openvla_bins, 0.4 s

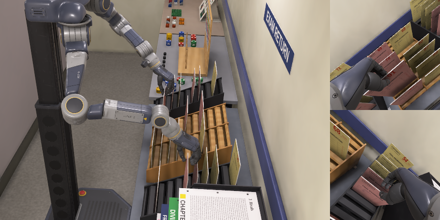R 89 190 1581, -3 85 53, 100 -1 6, 13, tips 15 33 124, 21 61 125, 4 61 125, -13 62 122, -28 63 109. L 0 -84 1999, -4 90 43, -97 -13 18, 0, tips 15 -39 125, 21 -53 126, 4 -52 124, -12 -49 122, -27 -49 109. Base. Camera 2014, 3 -85 -53

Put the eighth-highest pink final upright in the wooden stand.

128 140 137 128 126 127 35 128 128 128 128 128 128 128 128 128 128 128 128 128 128 128 125 153 139 129 120 122 0 128 128 128 128 128 128 128 128 128 128 128 128 128 128 128 128 128 128
